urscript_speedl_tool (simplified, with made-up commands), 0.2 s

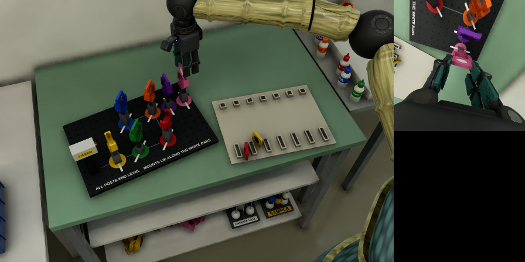R -42 873 875, 1 100 2, -47 -1 88, 40. Camera 1849, -1 81 58, 100 1 0

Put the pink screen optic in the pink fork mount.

speedl(in_tool([0.001, -0.003, 0.020, 0.00, 0.00, 0.00]), a=5)
rq_move(172)
